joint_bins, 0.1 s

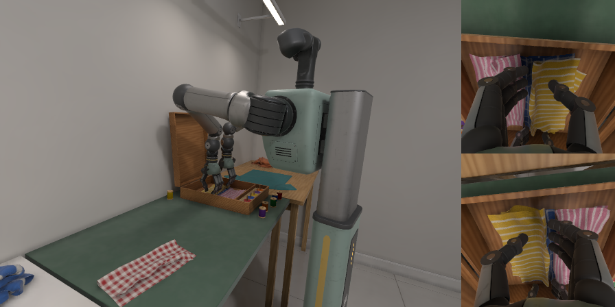R joints 105 25 -126 99 -58 9 -30, 534 -153 59, 1 0 -100, -98 -21 -1, 34, tips 0 -26 145, 23 25 146, 0 25 146, -23 25 146. L joints 102 6 -120 95 -61 10 9, 494 7 58, -1 0 -100, 98 21 -1, 34, tips 0 26 145, 23 -25 146, 0 -25 147, -23 -25 146. Torso joints 730. Base. Camera -274 823 437, 61 -77 -16, -78 -63 5

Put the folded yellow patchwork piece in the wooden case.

130 128 129 128 127 130 128 68 128 128 128 128 128 128 128 128 128 128 128 128 132 127 126 129 131 132 130 69 128 128 128 128 128 128 128 128 128 128 128 128 128 128 128 128
